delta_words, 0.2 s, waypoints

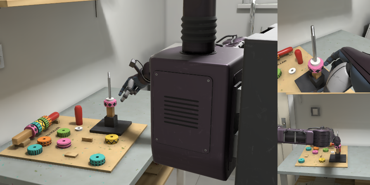R -72 383 1228, -62 77 -11, -16 1 99, 42, tips 12 2 104, 12 77 105, 5 36 62, -9 34 55, -19 33 48. Base. Camera 541, -1 29 96, 100 2 0

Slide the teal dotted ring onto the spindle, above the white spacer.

R left 11 near 58 ccw 9 close 1t500500500i500499500m500500500r500500500l500500500 B500500500
